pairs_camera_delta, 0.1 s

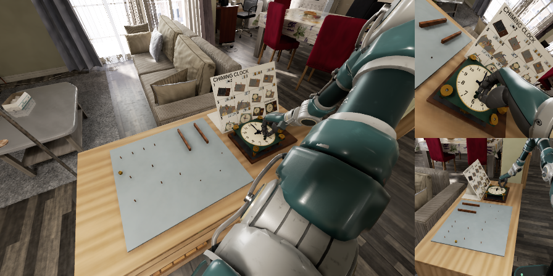R 274 -22 734, -3 64 77, -50 -67 55, 0, tips 15 40 124, 23 55 125, 6 54 125, -10 43 56, -22 42 50. Base. Head -49 47. Camera 641, 0 -68 -73

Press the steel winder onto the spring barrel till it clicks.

position x=+0 y=+5 z=+6 thumb thumb_x=+1 thumb_y=+11 thumb_z=-4 index index_x=-1 index_y=-6 index_z=-2 middle middle_x=+0 middle_y=-6 middle_z=-3 ring ring_x=+0 ring_y=+0 ring_z=+0 little little_x=+1 little_y=+0 little_z=+0 | base forward=+0 left=+0 turn_left=+0.0 | head pan=+0.1 tilt=+0.0
